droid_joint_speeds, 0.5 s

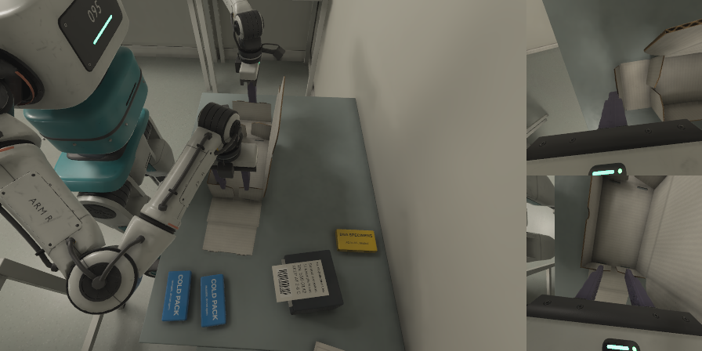R joints 53 42 -63 117 67 -96 -22, 390 -150 85, 2 9 -100, 100 -5 1, 52. L joints 76 44 -92 108 -103 83 -120, 421 185 70, 0 1 -100, -9 -100 -1, 0. Torso joints 406. Base. Camera 474 -518 703, -1 54 -84, 100 3 0

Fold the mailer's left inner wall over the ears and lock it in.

[0.00, 0.00, 0.00, 0.00, 0.00, 0.00, 0.00, 0.58, -0.11, -0.09, -0.06, -0.09, -0.12, -0.10, 0.03, 1.00, 0.000, 0.000, 0.000, 0.000]
